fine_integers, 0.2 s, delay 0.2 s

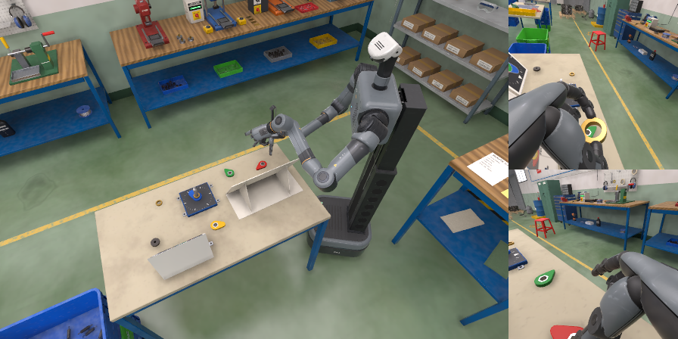R 599 -17 107, 34 56 -76, 90 -44 8, 71, tips 17 -13 122, 29 105 124, 6 44 75, -13 40 67. L 626 80 332, 32 -58 -75, -80 -59 11, 19, tips 18 -22 108, 26 -70 109, 6 -45 67, -13 -42 59. Base. Camera 409 1201 1415, 13 -62 -77, -99 -16 -4
59900,-1659,10677,-22635,-14593,-8930,7071,1687,-1296,12185,2896,10494,12351,560,4357,7525,-1309,4021,6718,62648,7969,33179,23494,-11289,8106,1894,1751,-2180,10771,2605,-6980,10929,560,-4466,6657,-1346,-4230,5878,0,0,0

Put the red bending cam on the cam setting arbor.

57997,-853,7284,-23327,-11988,-7699,7086,1682,-1267,12194,2906,10495,12350,560,4349,7492,-1283,3995,6762,62640,7952,33171,23492,-11290,8105,386,1815,-2365,10685,2550,-6515,10741,560,-4438,6621,-1350,-4229,5799,-1,2,-2
